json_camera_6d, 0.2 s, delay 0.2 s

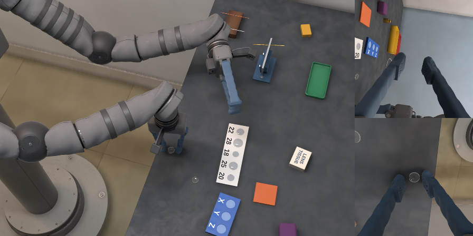R -19 82 1507, 5 50 86, -99 -9 11, 30. L 152 -35 1392, 19 87 -45, -7 -45 -89, 30. Camera 2169, -5 -50 -86
{"right": {"position": [-0.019, 0.082, 1.507], "rotation": [-0.132, 0.860, -0.494, -0.990, -0.087, 0.112], "gripper": 0.030}, "left": {"position": [0.152, -0.035, 1.392], "rotation": [0.979, -0.201, 0.020, -0.073, -0.446, -0.892], "gripper": 0.030}}

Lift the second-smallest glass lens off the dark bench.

{"right": {"position": [-0.019, 0.088, 1.519], "rotation": [-0.133, 0.859, -0.494, -0.990, -0.088, 0.113], "gripper": 0.024}, "left": {"position": [0.152, -0.035, 1.392], "rotation": [0.979, -0.201, 0.020, -0.074, -0.446, -0.892], "gripper": 0.030}}
